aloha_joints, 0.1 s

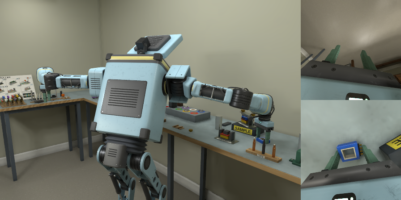R joints -39 75 52 84 85 -76 35, 283 -702 15, 0 0 -100, 81 59 0, 66. L joints 116 116 -83 67 87 -96 65, 119 815 174, 0 0 -100, -91 -41 0, 64. Torso joints 414. Base. Camera -1225 -632 541, 90 39 -20, 40 -92 -1
[2.031, 2.026, -1.456, 1.173, 1.518, -1.682, 1.142, 0.58, -0.676, 1.305, 0.899, 1.461, 1.483, -1.320, 0.614, 0.60, 0.414, 0.000, 0.000, 0.000]

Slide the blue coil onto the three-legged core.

[2.032, 2.026, -1.456, 1.173, 1.518, -1.682, 1.142, 0.58, -0.675, 1.304, 0.903, 1.462, 1.482, -1.324, 0.614, 0.25, 0.414, 0.000, 0.000, 0.000]
